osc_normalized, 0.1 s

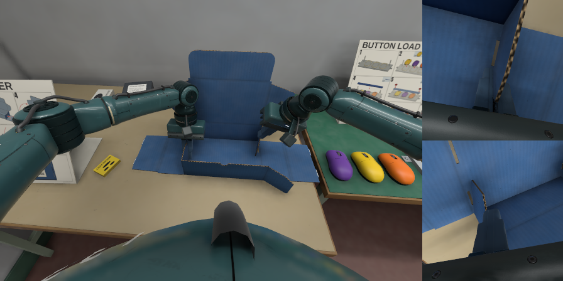R 515 -118 102, 28 35 -89, -6 93 35, 0. L 485 115 17, -27 0 -96, 0 100 0, 3. Base. Head 5 48. Camera 104 6 515, 67 5 -74, 8 -100 0

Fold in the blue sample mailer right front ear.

[-0.063, -0.029, 0.019, -0.028, 0.005, -0.006, 1.00, 0.000, 0.000, 0.000, 0.000, 0.000, 0.000, 0.93, 0.000, 0.000, 0.000, 0.000, 0.000]
